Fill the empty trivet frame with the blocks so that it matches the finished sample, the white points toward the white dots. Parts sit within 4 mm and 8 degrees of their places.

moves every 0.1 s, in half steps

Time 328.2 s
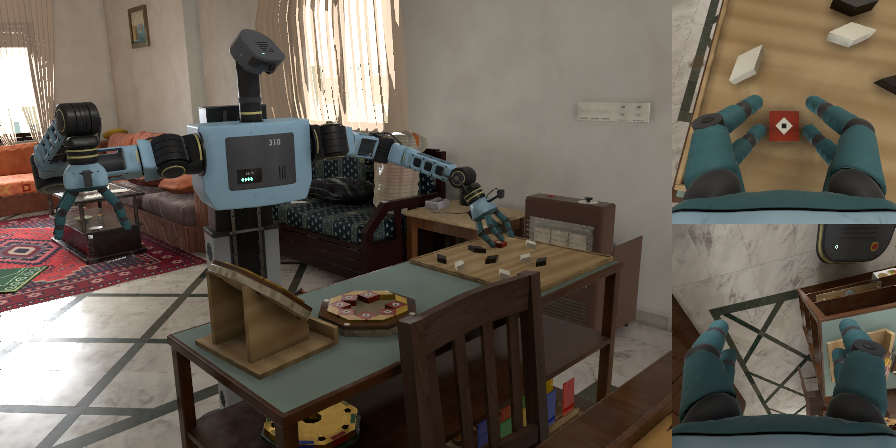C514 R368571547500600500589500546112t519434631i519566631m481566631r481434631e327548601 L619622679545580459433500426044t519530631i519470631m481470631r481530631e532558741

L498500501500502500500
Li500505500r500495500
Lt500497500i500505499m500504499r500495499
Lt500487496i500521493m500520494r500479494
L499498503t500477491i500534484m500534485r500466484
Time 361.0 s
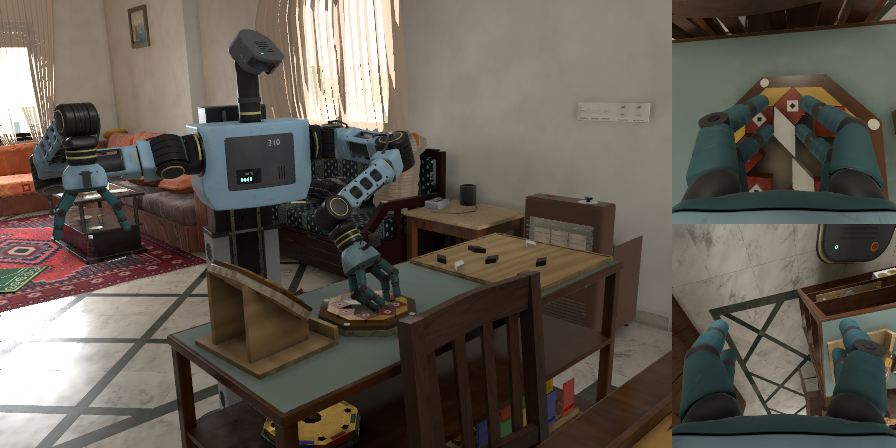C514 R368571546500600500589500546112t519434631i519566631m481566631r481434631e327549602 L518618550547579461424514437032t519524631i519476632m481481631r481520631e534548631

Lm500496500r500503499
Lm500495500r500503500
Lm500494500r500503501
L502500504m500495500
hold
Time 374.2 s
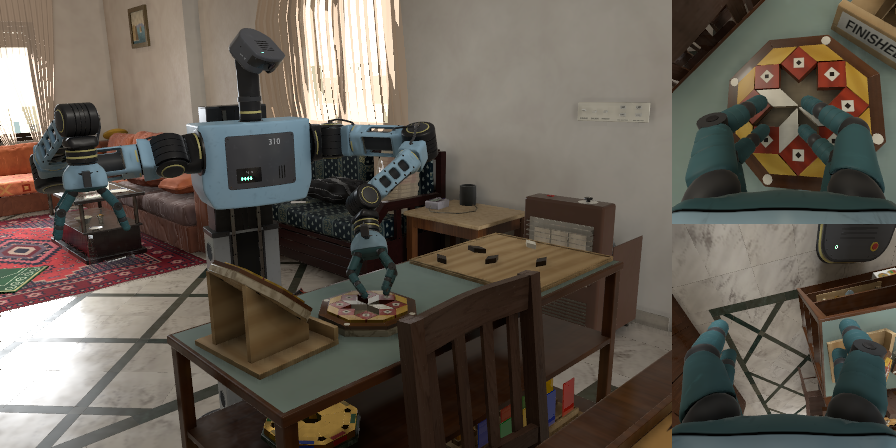C514 R368571546500600500589500546112t519434631i519566631m481566631r481434631e326548602 L514616561506579439401514509034t519525631i519475631m481475631r481525631e553545653

L531458527501494502500
L562462550501488502500
L588474573499486503500e537482596
L600486585500486504500
L606494592500488504500
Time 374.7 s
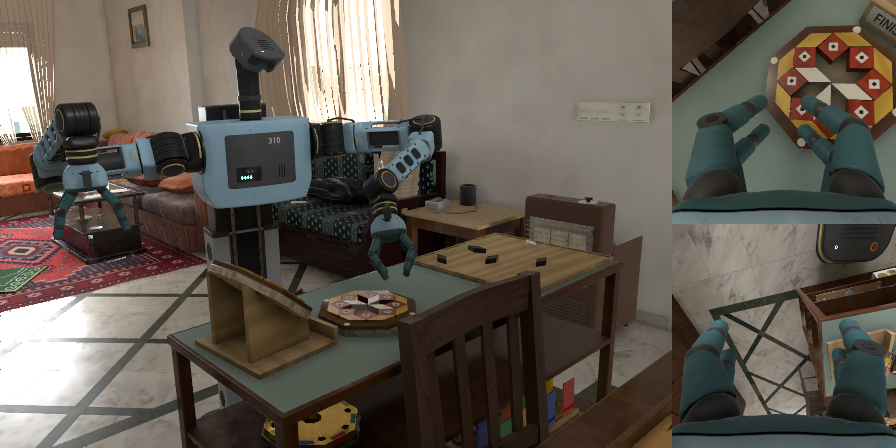C514 R368571546500600500589500546112t519434631i519566631m481566631r481434631e326548602 L530609574509579439401512501034t519525631i519475631m481475631r481525631e560541668

L606498593502488504500
L605500594502488504500
L606500593502486504500
L605500594500486504500
L605500594499486503500
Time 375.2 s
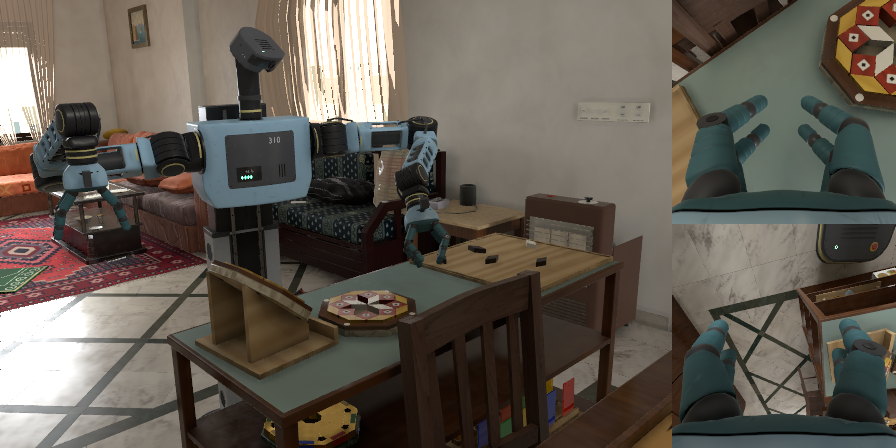C514 R368571546500600500589500546112t519434631i519566631m481566631r481434631e326548602 L553608594512579440401509492034t519525631i519475631m481475631r481525631e561544697

L605500594499486503500
L605502594501486502500e465524599
L605502594501486502500e460528588
L603502595502486504500
L602500593500486504500
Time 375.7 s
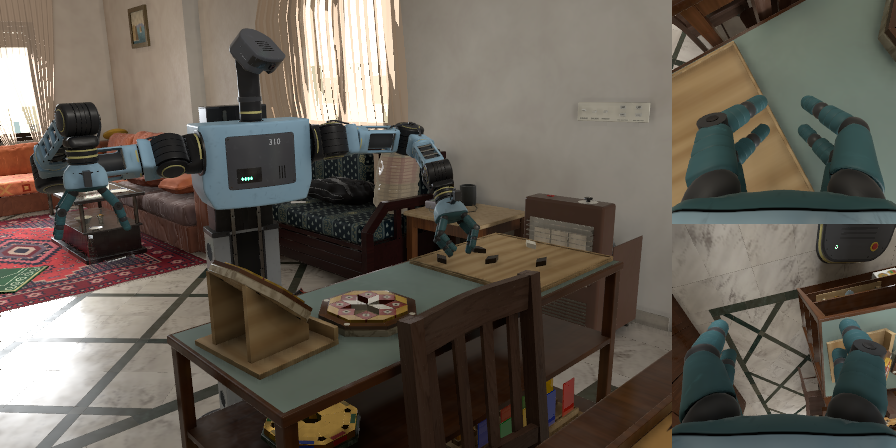C514 R368571546500600500589500546112t519434631i519566631m481566631r481434631e327548602 L573609612516580442402507483034t519525631i519475631m481475631r481525631e553549719

L603500595499486503500
L603500595499484503500e468516544
L603500595501484502500e472514535
L602500593501484502500e477516526
L602500593499484503500
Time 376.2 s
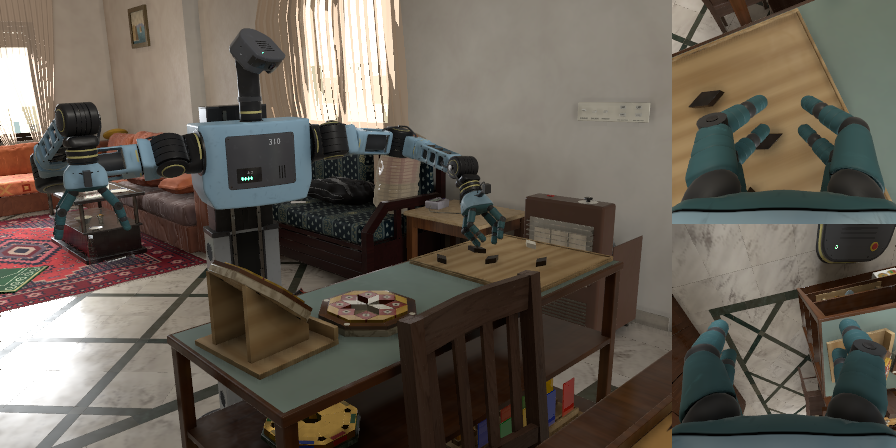C514 R368571547500600500589500546112t519434631i519566631m481566631r481434631e327548602 L596609633520580443404504472034t519525631i519475631m481475631r481525631e546552729

L602500593499484503500
L603502595499484503500
L603502595499484503500
L602504593500484500500e506506490
L602504593500482500500e514506482
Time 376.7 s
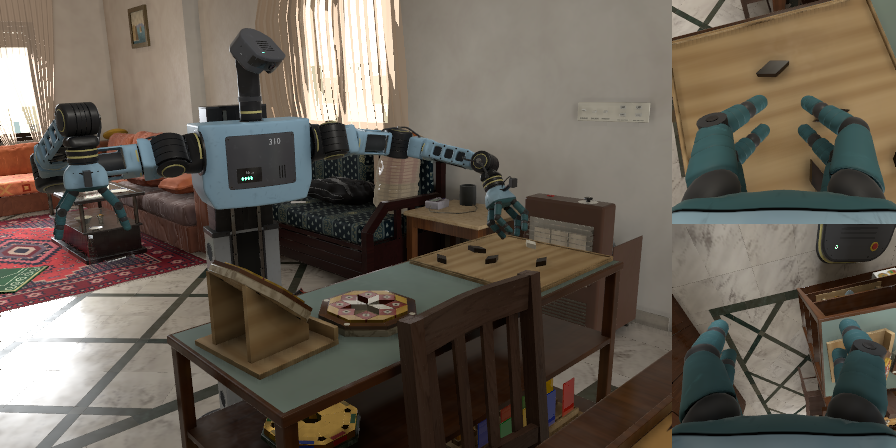C514 R368571547500600500589500546112t519434631i519566631m481566631r481434631e327548602 L619609653524580445408501461034t519525631i519475631m481475631r481525631e546553729

L599508592500482500500e519502475
L596514590501482502500
L590520581501482502500
L567528561500486500500
L543532539502490499500
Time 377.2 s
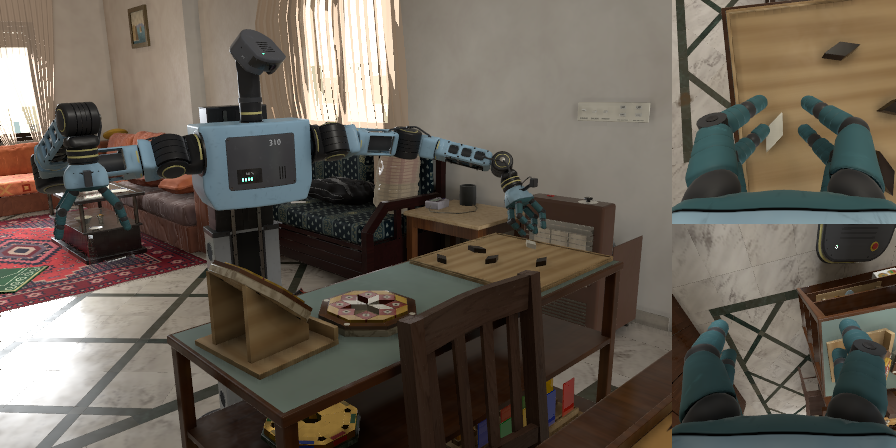C514 R368571547500600500589500546112t519434631i519566631m481566631r481434631e327549601 L640614672529580447413498450034t519525631i519475631m481475631r481525631e552552721

L522522518501494497500
L508510507
hold
L498500501
hold
hold
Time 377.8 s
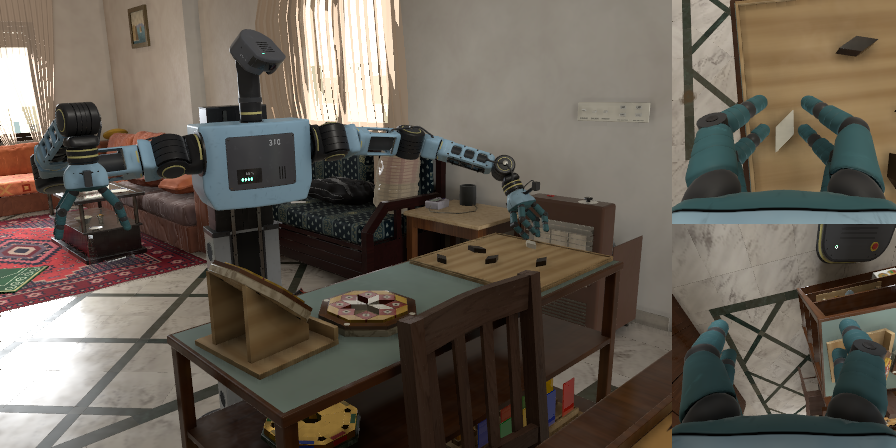C514 R368571547500600500589500546112t519434631i519566631m481566631r481434631e327549601 L642616674531580448414499448034t519525631i519475631m481475631r481525631e553551718

L498512501502498499500e504492494
L496526500e506490490
L496532500
L496526502
L498514501
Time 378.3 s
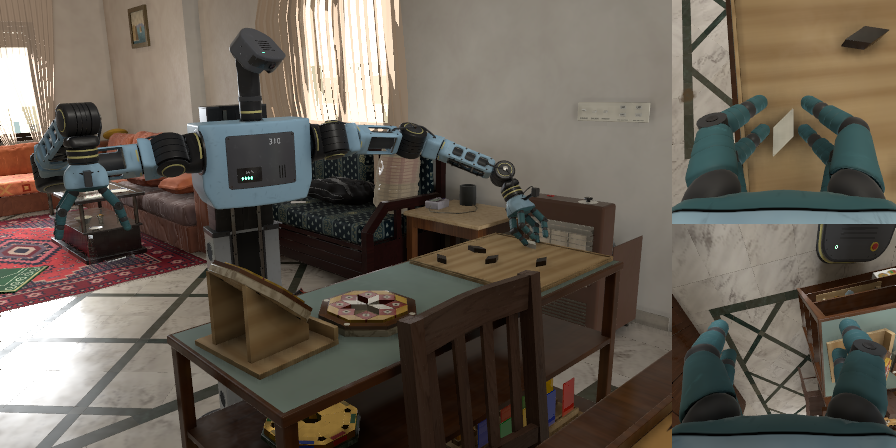C514 R368571547500600500589500546112t519434631i519566631m481566631r481434631e327548602 L642621673531580449415500448034t519525631i519475631m481475631r481525631e555550716

L499506503
hold
hold
hold
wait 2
L496498500
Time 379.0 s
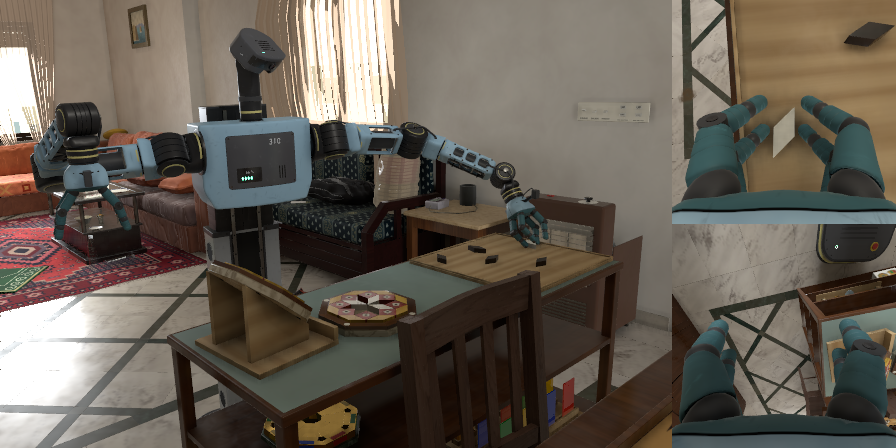C514 R368571547500600500589500546112t519434631i519566631m481566631r481434631e327548602 L642622673531580449415500448034t519525631i519475631m481475631r481525631e555550716

hold
L496498500
hold
hold
hold
L499496503t500495500i500506500m500505500r500495500
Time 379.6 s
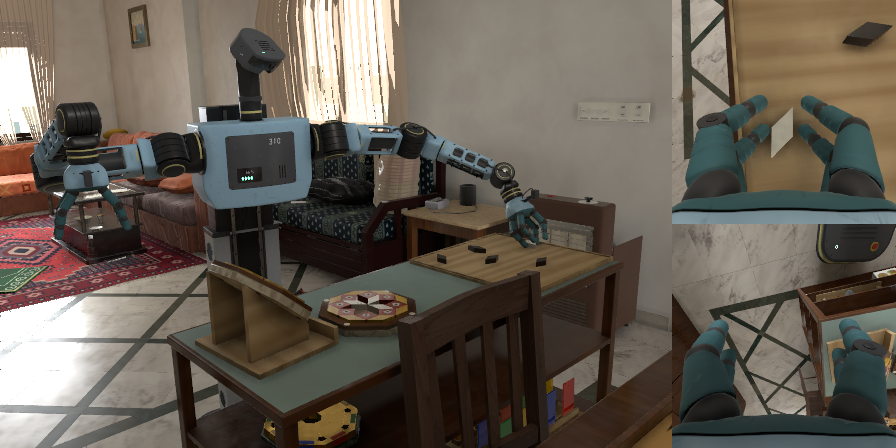C514 R368571547500600500589500546112t519434631i519566631m481566631r481434631e327548602 L642622673531580449415500448034t519525631i519475631m481475631r481525631e555550716

L500496504
Lm500505500r500495500
Lt500497500i500505499m500505499r500495499
Lt500488496i500520493m500519493r500480493
Lt500496499i500508498m500507498r500492498
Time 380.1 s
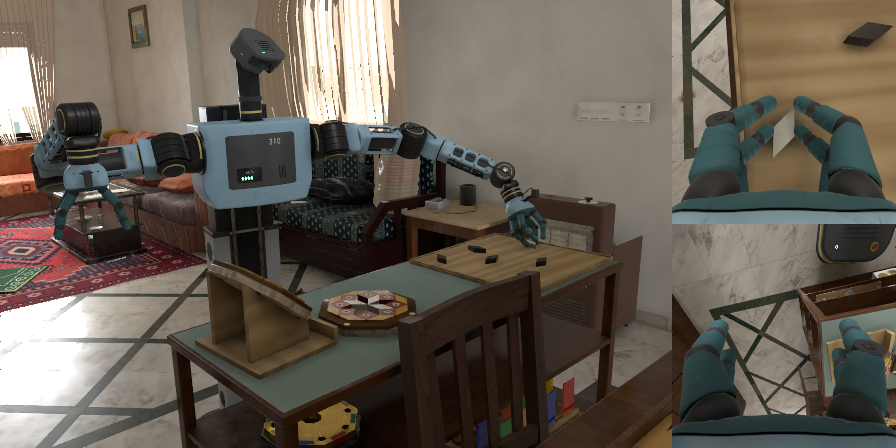C514 R368571547500600500589500546112t519434631i519566631m481566631r481434631e327548602 L642622673531580449415500448009t519514629i519489629m481482631r481518631e555550716

L498492501t500490496i500517493m500519492r500480492
L498482501t500505502i500490503m500500501r500500501
L498468501
L499460503
L498468501
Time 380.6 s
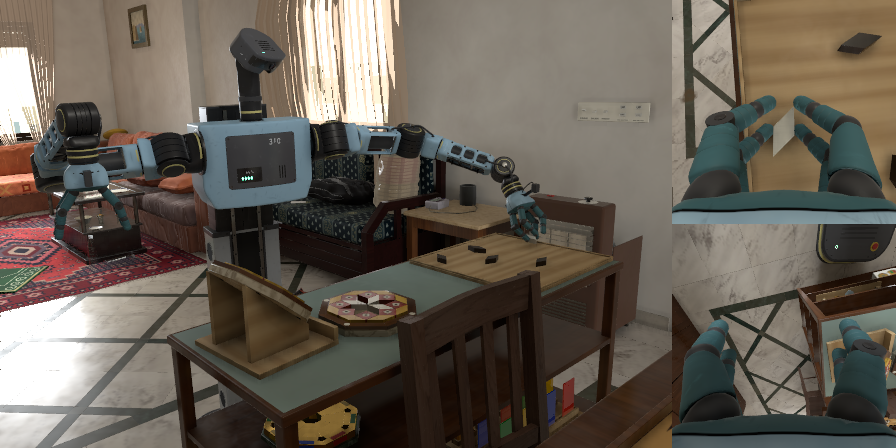C514 R368571547500600500589500546112t519434631i519566631m481566631r481434631e327548602 L642618673531580449415500448017t519517631i519484630m481480632r481519632e554550718

Lr500499499
Lm500502499r500498499
L498496501
Lm500503499r500498499
hold
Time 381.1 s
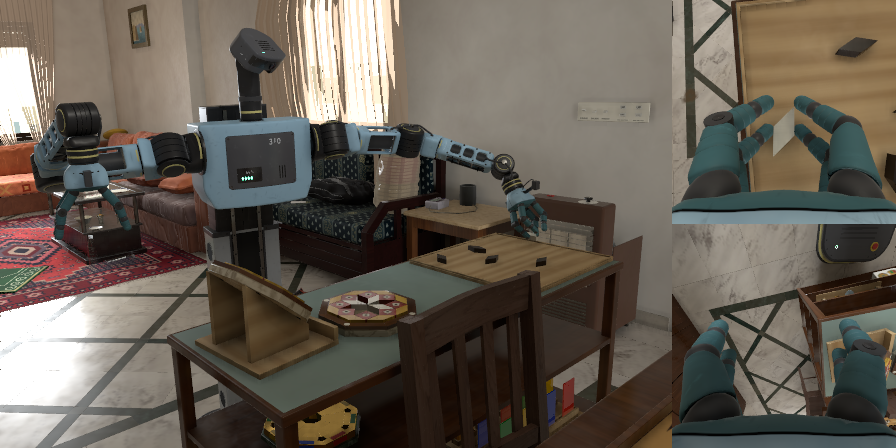C514 R368571547500600500589500546112t519434631i519566631m481566631r481434631e327548602 L642616673531580449415500448020t519518631i519482631m481481631r481519631e553550719

hold
L488490493498504501500m500503499r500497499
L475482481498508501500e491494518
L452478459498510501500
L431478438498512501500m500503499
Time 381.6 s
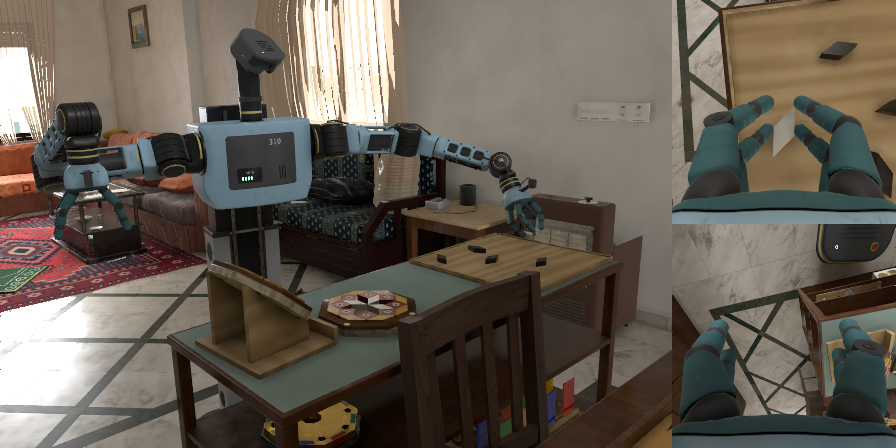C514 R368571547500600500589500546112t519434631i519566631m481566631r481434631e327548602 L637613669529580447413499451020t519518631i519482631m481481631r481519631e552550722

L414480421498514501500
L404482410497516504500m500504499
L400488406497516504500r500496499
L397490405497516504500e489498514
L395492406497514504500e494500507
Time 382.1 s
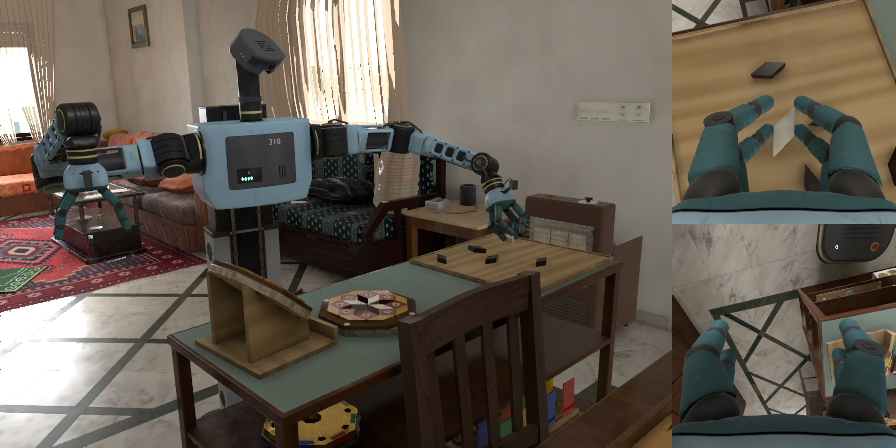C514 R368571547500600500589500546112t519434631i519566631m481566631r481434631e327548602 L616610649522580444408498461020t519518631i519482631m481481631r481519631e547548728

L395492406497514504500
L397494405498514505500
L397496405498514505500r500495499
L397496405498514505500m500504499
L398496407497512504500
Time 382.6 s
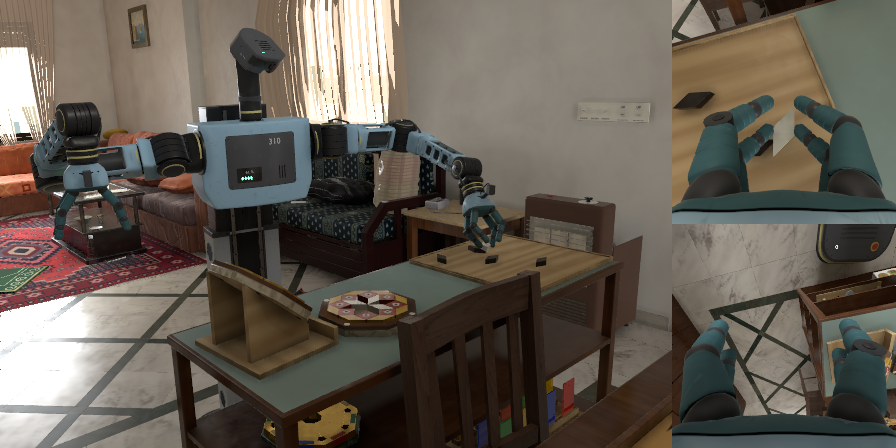C514 R368571546500600500589500546112t519434631i519566631m481566631r481434631e327548602 L594610628514580441405495470020t519518631i519482631m481481631r481519631e549547726

L398496407497512504500
L398494407497514504500
L398496407498514505500
L398496407499514503500m500505498
L398496407499512503500
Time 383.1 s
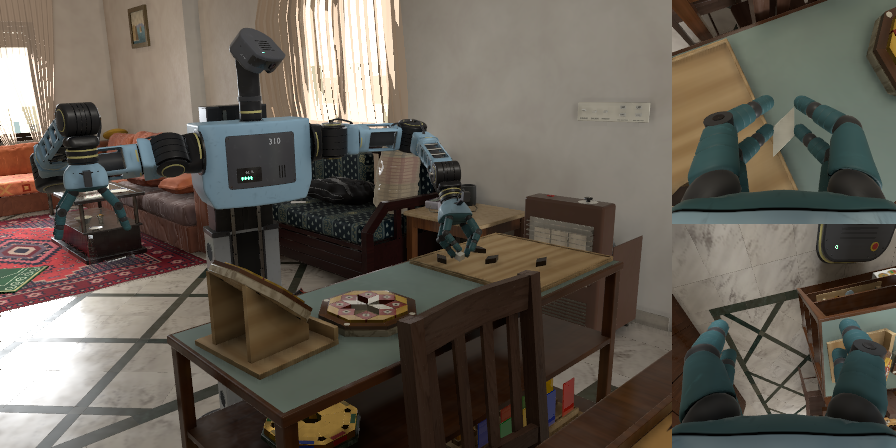C514 R368571546500600500589500546112t519434631i519566631m481566631r481434631e327548602 L571609607507580440402493479020t519518631i519482631m481481631r481519631e555546715

L398496407499512503500r500495498
L398496407498512505500m500505499
L398496407497512504500e525496404
L399496409497512504500e520492398
L399496409499514503500r500495499
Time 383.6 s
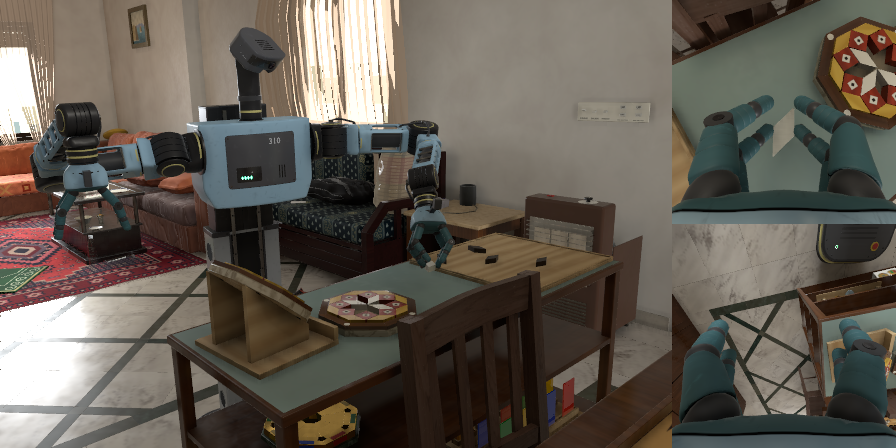C514 R368571546500600500589500546112t519434631i519566631m481566631r481434631e326548602 L549609586500579439401490488020t519518631i519482631m481481631r481519631e561546695

L399498409499514503500
L399498409499514503500r500494499
L401500408499512503500
L401498408497512504500e478500384
L401502408497514504500
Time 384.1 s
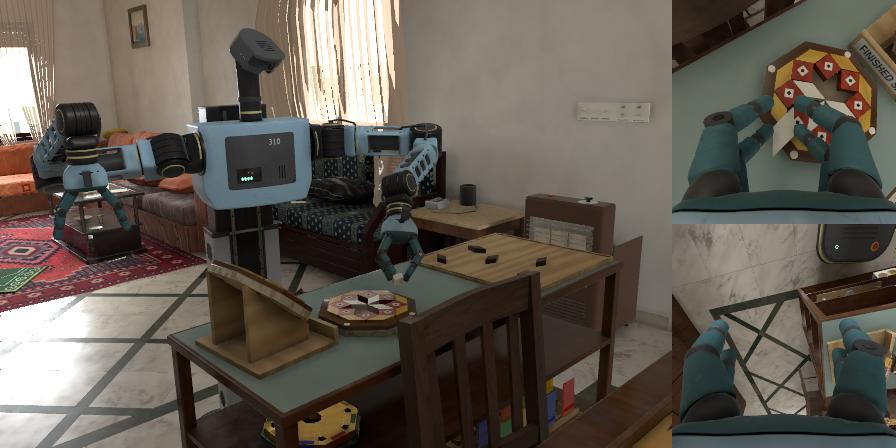C514 R368571546500600500589500546112t519434631i519566631m481566631r481434631e326548602 L527609565492579440401488498020t519518631i519482631m481481631r481518631e560546670

L401504408497514504500m500506498
L405510412499516503500
L411516420499516503500
L435524442499512503500r500494498
L461532465498510501500m500506498
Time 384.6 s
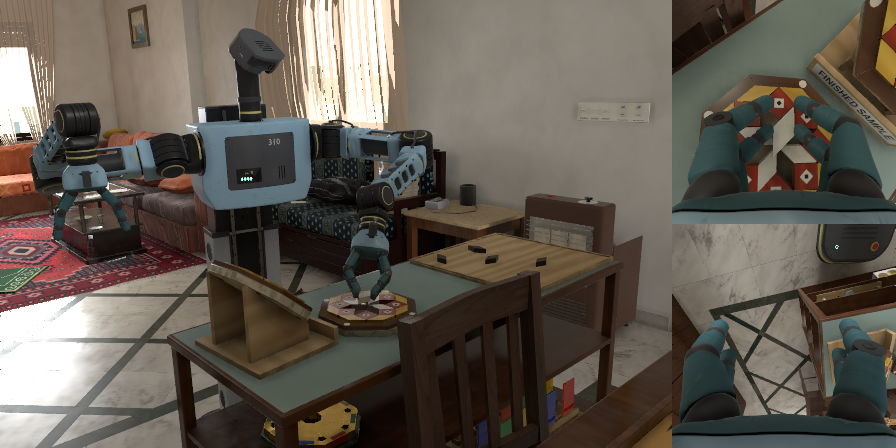C514 R368571546500600500589500546112t519434631i519566631m481566631r481434631e326548602 L508612548484579441401486509020t519518631i519482631m481481631r481518631e550549648

L484524485
L496514497m500507498
L501504502498500501500
hold
hold
hold
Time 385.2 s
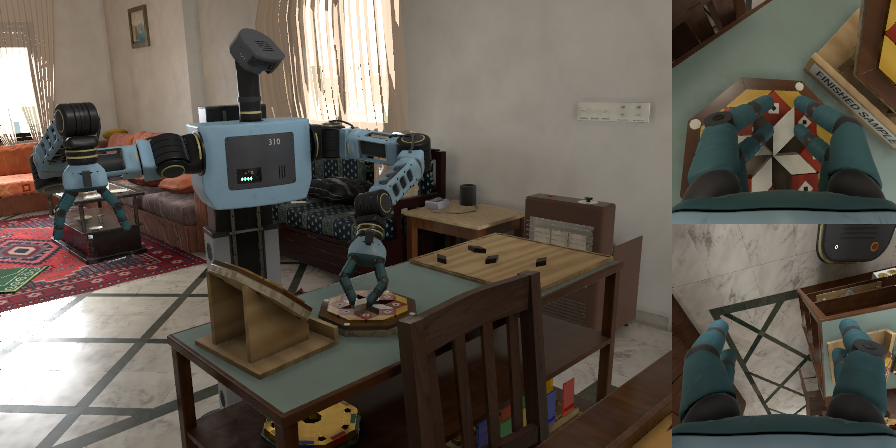C514 R368571546500600500589500546112t519434631i519566631m481566631r481434631e326548602 L506615546483579441402486510020t519518631i519482631m481481631r481518631e548551646

hold
L502498504
L504498505r500494497
hold
hold
hold
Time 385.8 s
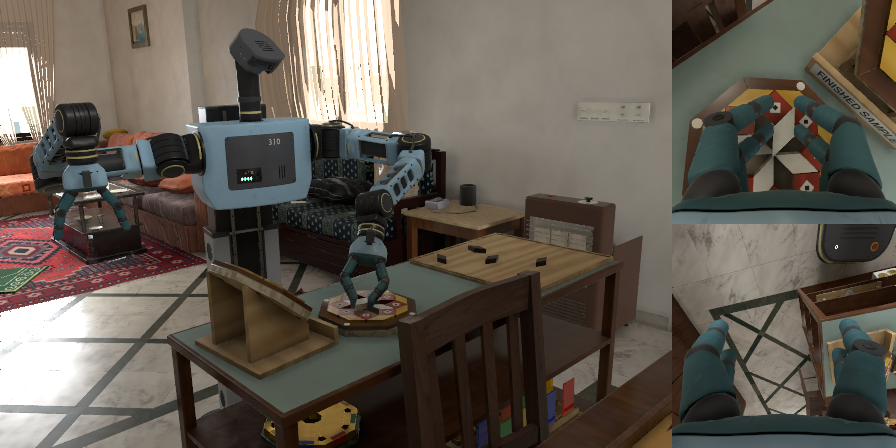C514 R368571546500600500589500546112t519434631i519566631m481566631r481434631e326548602 L507615546483579441402486510020t519518631i519482631m481481631r481518630e549551646

hold
L499502503
L499506503m500508498
L499508503502500499500r500494499
L501510502
L501510502r500493499
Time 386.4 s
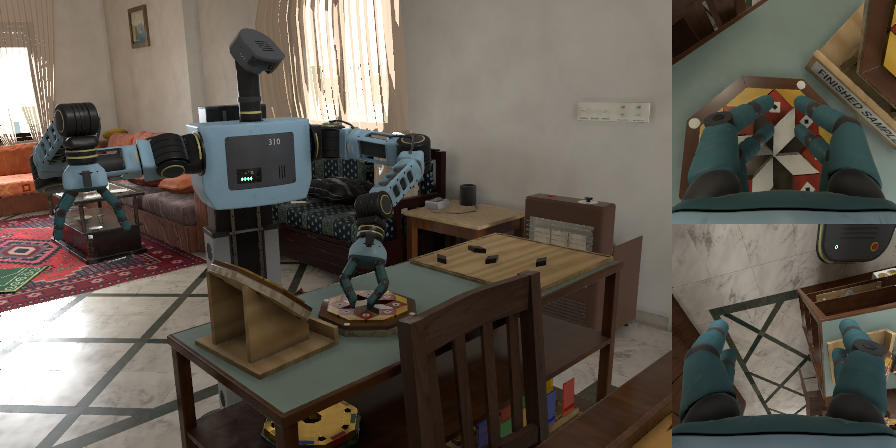C514 R368571546500600500589500546112t519434631i519566631m481566631r481434631e326548602 L507616546483579441402486510020t519518631i519482631m481482631r481519631e548552645

L502508504
L502506504
Lm500507498r500492498
hold
hold
Lt500507500i500494500m500500498r500498498
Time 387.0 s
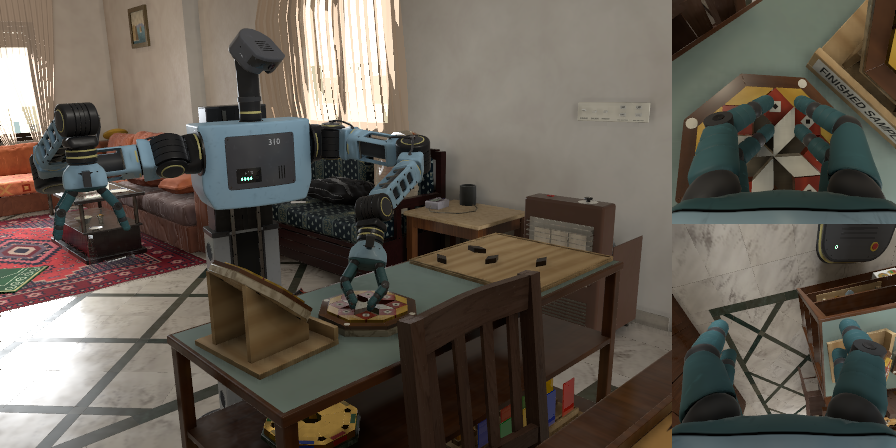C514 R368571546500600500589500546112t519434631i519566631m481566631r481434631e326548602 L507617546483579441402486510020t519518631i519482631m481482631r481519631e548552645

L501500502i500493500m500498498r500500498
L499500503m500497499r500501499
Li500497500m500497499r500502499
L495498504m500497500r500503500
L493498503m500496501r500504500
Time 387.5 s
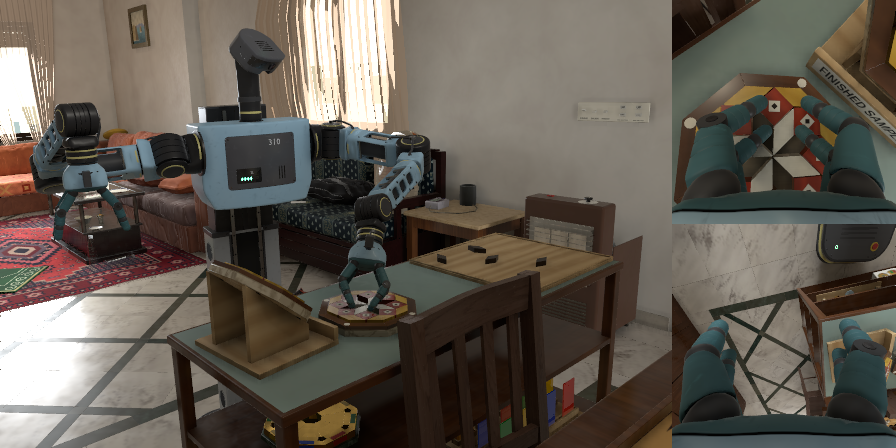C514 R368571546500600500589500546112t519434631i519566631m481566631r481434631e326548602 L506618546483579442401486510033t519525631i519475631m481478630r481521630e548552645

L491496504498500501500r500504501
L493496503
L495496503
hold
L501496502
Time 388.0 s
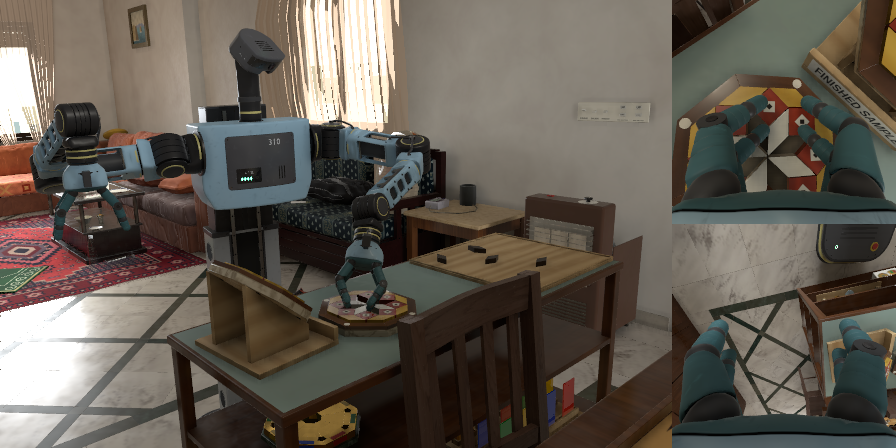C514 R368571546500600500589500546112t519434631i519566631m481566631r481434631e326548602 L505617546483579441402486510033t519525631i519475631m481475631r481524631e548552645

L504492503
L504478503
L504464505500498500500
L514460515500486500500e509476509
L527466529500472500500e517474521
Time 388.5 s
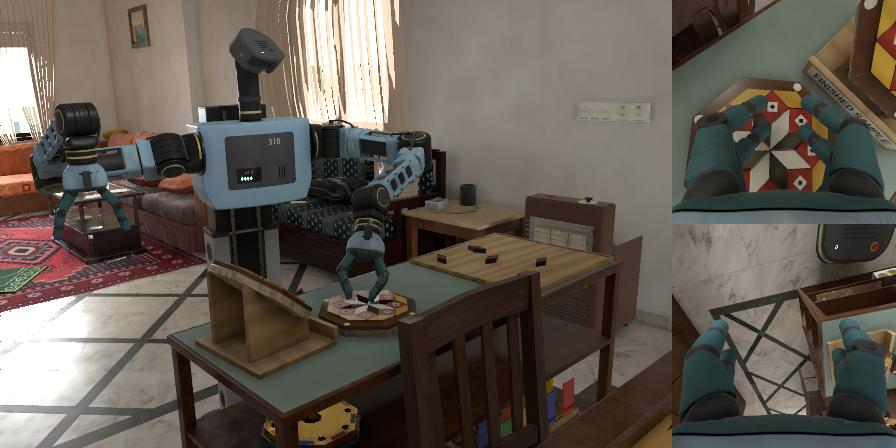C514 R368571546500600500589500546112t519434631i519566631m481566631r481434631e326548602 L506612547484579441401486508034t519525631i519475631m481475631r481524631e549550646

L544474546499462498500
L559482558501456497500
L572488568501454497500
L578492576501452497500
L582494580501452497500
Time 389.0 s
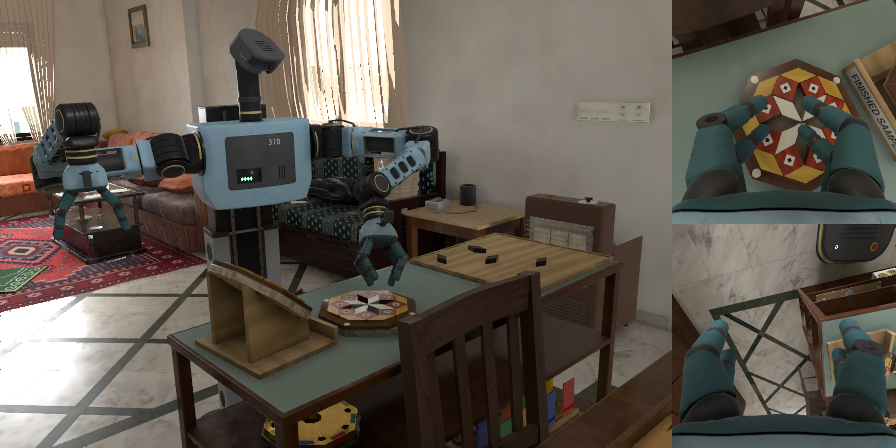C514 R368571546500600500589500546112t519434631i519566631m481566631r481434631e326548602 L521608561507579439405487473034t519525631i519475631m481475631r481524631e555547657

L584496584503452496500
L588498587503452496500
L590498588503452496500e518496567
L591500589503452496500e515496568
L592500591505452496500e512496567
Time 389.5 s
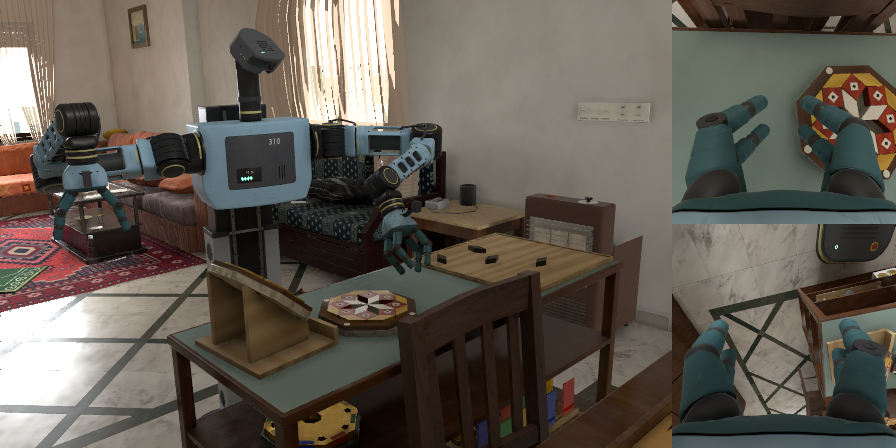C514 R368571546500600500589500546112t519434631i519566631m481566631r481434631e326548602 L539608578527579445418489444034t519525631i519475631m481475631r481524631e561547673

L593502593505452496500e509500571
L593502593505452496500e507498570
L593502593505452496500
L593502593505450497500
L593502593505450497500
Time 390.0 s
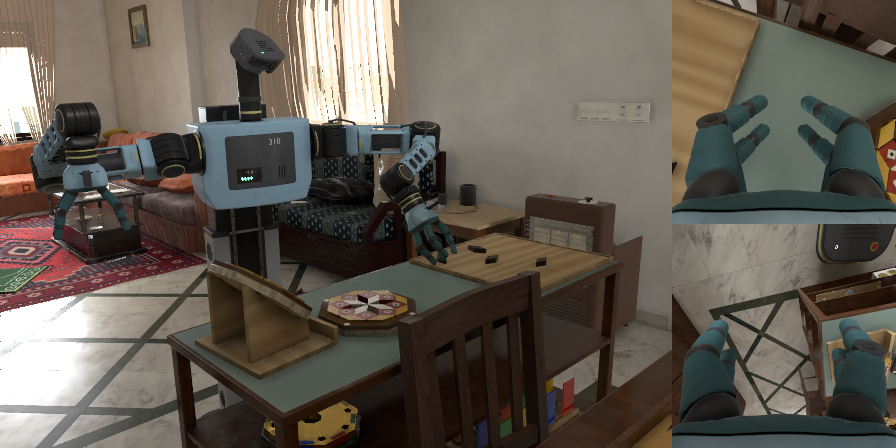C514 R368571546500600500589500546112t519434631i519566631m481566631r481434631e326548602 L561608600548580462446493416034t519525631i519475631m481475631r481524631e562547689

L593502593505452497500
L593502593505452497500
L590502592505452497500
L589502590504452498500
L587504589504452498500
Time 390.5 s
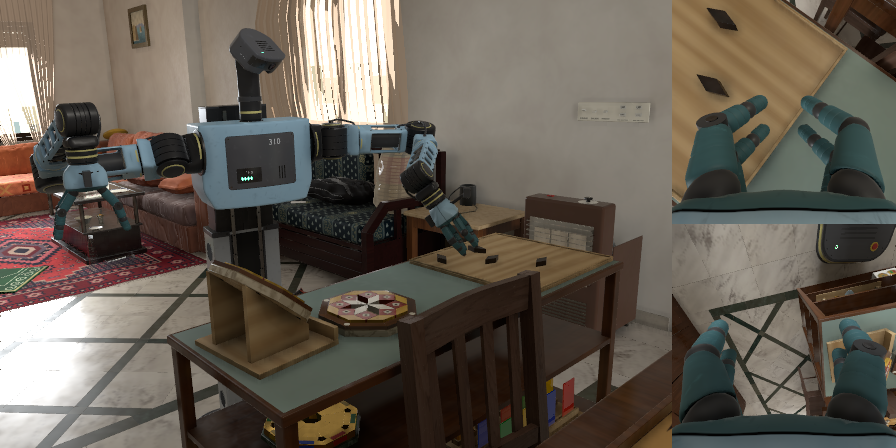C514 R368571546500600500589500546112t519434631i519566631m481566631r481434631e327548602 L581609620558580483478496402034t519525631i519475631m481475631r481524631e560547702

L585506586504452500500
L582506585506450499500
L578508580504452500500
L572512577504452500500
L563518567504454498500
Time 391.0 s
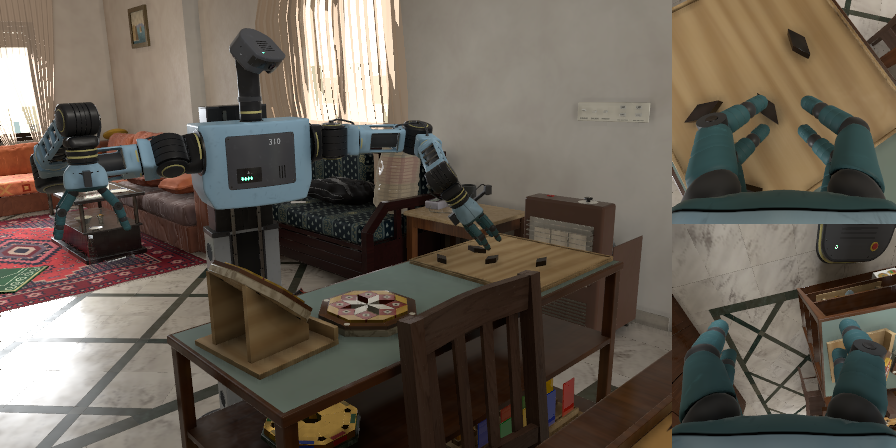C514 R368571546500600500589500546112t519434631i519566631m481566631r481434631e327548602 L597610636560580505511498401034t519525631i519475631m481475631r481524631e559547707

L553522555504456498500
L535528536502466499500
L518528520502478499500
L505522511500488500500
L500510504
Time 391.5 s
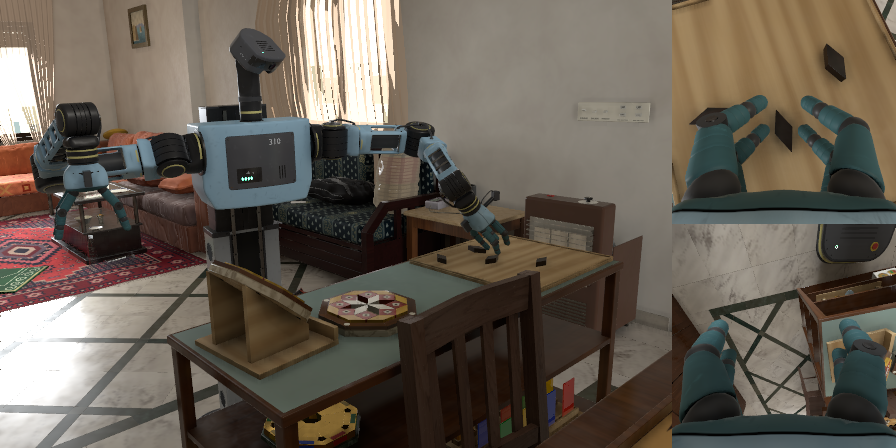C514 R368571546500600500589500546112t519434631i519566631m481566631r481434631e327548602 L605616644557580520534500406034t519525631i519475631m481475631r481524631e559548704

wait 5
L498500501
hold
hold
L498514501502504499500
L498526501502508499500
L498532501
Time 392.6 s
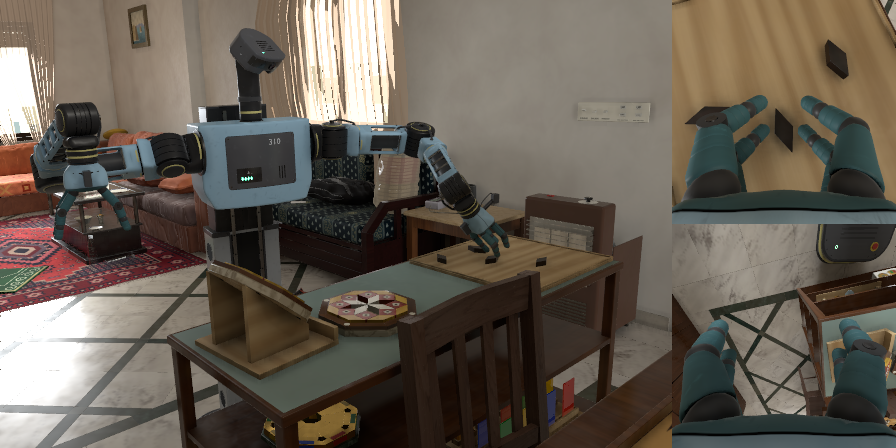C514 R368571547500600500589500546112t519434631i519566631m481566631r481434631e327548602 L605619644557580520533500405034t519525631i519475631m481475631r481524631e560548704

L501526502
hold
L499506503
hold
hold
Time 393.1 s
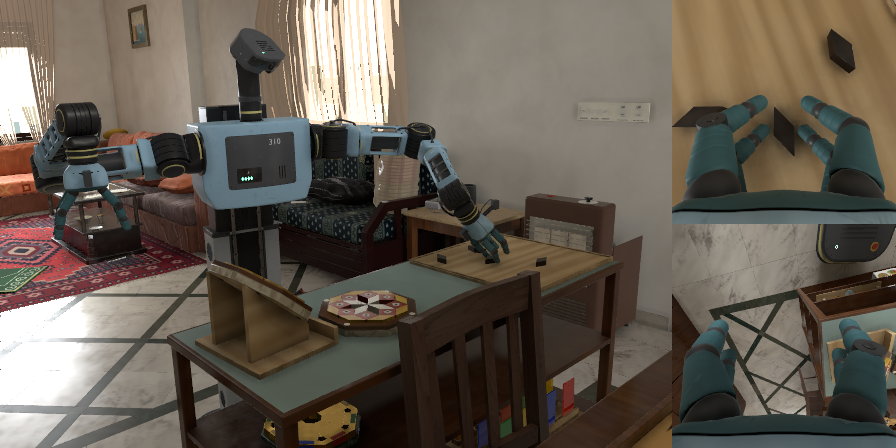C514 R368571546500600500589500546112t519434631i519566631m481566631r481434631e327548602 L605622644557580519531500405034t519525631i519475631m481475631r481524631e560549703

hold
Lt500496500i500505500m500504500r500496500
L500500500498500501500
Lt500496500i500505500m500505500r500496500
L501498502i500501500m500502500r500499500
Lt500492498i500512496m500512496r500488496
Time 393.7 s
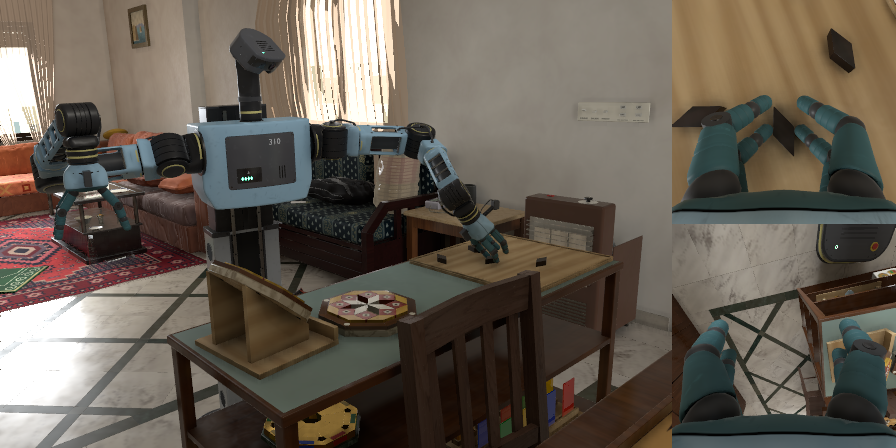C514 R368571546500600500589500546112t519434631i519566631m481566631r481434631e327548602 L605622644557580519531500405025t519521631i519480631m481480631r481521631e560549703

Lt500498500i500502500m500502500r500497500
L498492501t500490497i500517494m500517494r500483494
L498482501t500483492i500527486m500531485r500470485
L498468501t500481490i500529483m500534481r500467482
L499460503t500508504i500487505m500499501r500500501
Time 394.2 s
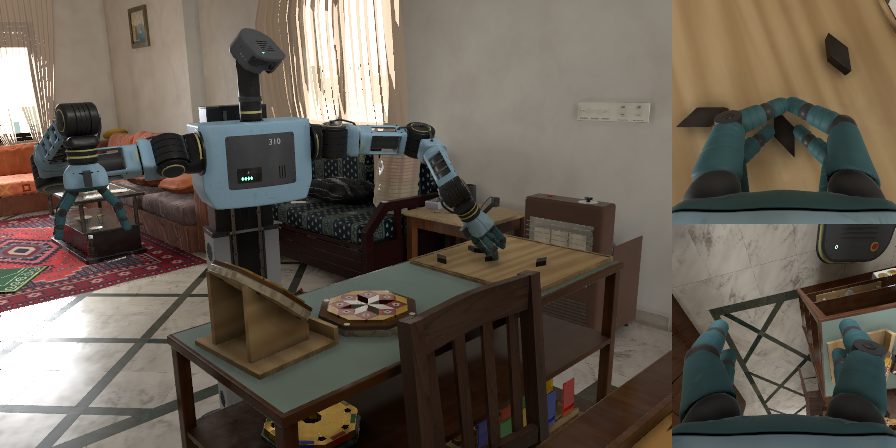C514 R368571546500600500589500546112t519434631i519566631m481566631r481434631e327548602 L605620644557580518531500405000t519508627i519497625m481483630r481518630e559549704

L501468502r500501501
Lt500510504i500484506
Lt500504501
Li500497501r500498500
hold
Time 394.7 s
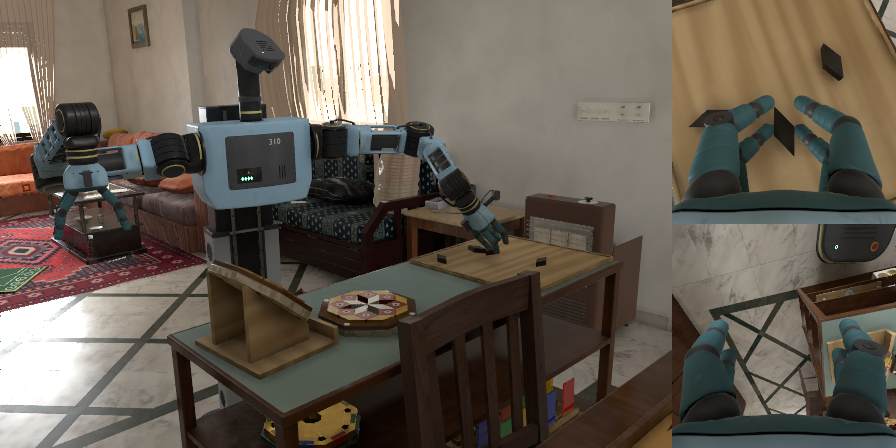C514 R368571546500600500589500546112t519434631i519566631m481566631r481434631e327548602 L605616644557580519531500405020t519518631i519482631m481481632r481520631e559548705

L499498503500502500500
L496492500500506500500r500497500
L491486495500512500500m500502499
L480482485499522498500
L467482473499530498500r500497499
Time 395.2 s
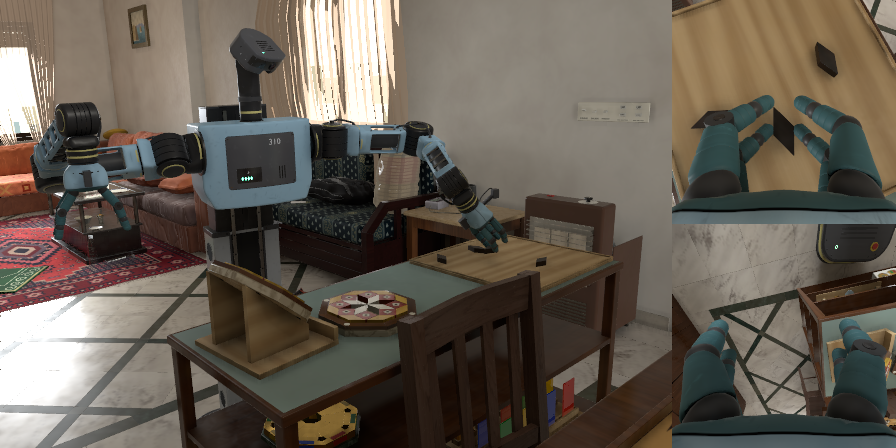C514 R368571547500600500589500546112t519434631i519566631m481566631r481434631e327548602 L604614643558580516527500404020t519518631i519482631m481480631r481519632e559548707

L451482461500538500500
L440484449500542500500m500503499
L430488442500544500500
L426492438500546500500
L421494436500546500500m500504499r500497498
